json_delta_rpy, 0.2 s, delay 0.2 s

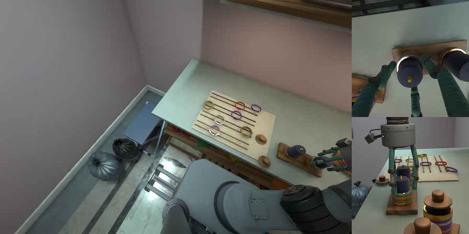R 477 -391 78, 0 0 -100, -58 81 0, 72. Base. Camera -2 201 789, 43 24 -87, 49 -87 0

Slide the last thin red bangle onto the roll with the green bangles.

{"arm": {"position": {"x": 0.1, "y": 0.0, "z": 13.0}, "grip": 0.64}}
